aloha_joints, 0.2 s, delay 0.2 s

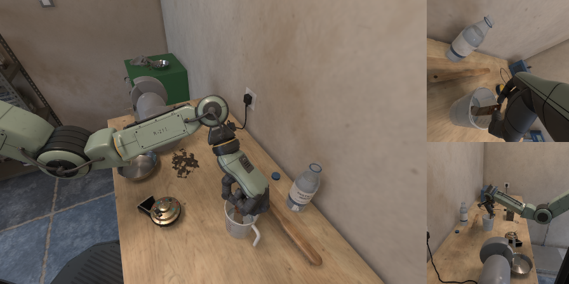R joints 59 37 72 -40 -90 32, 302 -632 1041, -35 7 -94, -25 -97 2, 10, tips 22 35 129, 24 74 131, 8 54 78, -13 51 69. Torso joints 777. Camera 50 -651 1513, 68 25 -69, 35 -94 0
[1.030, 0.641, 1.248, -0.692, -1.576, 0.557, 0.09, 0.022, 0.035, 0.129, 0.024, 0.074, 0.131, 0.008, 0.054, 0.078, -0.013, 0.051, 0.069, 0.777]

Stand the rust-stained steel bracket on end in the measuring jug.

[1.030, 0.625, 1.206, -0.691, -1.526, 0.596, 0.00, 0.022, 0.038, 0.127, 0.025, 0.068, 0.128, 0.008, 0.054, 0.078, -0.013, 0.051, 0.069, 0.777]
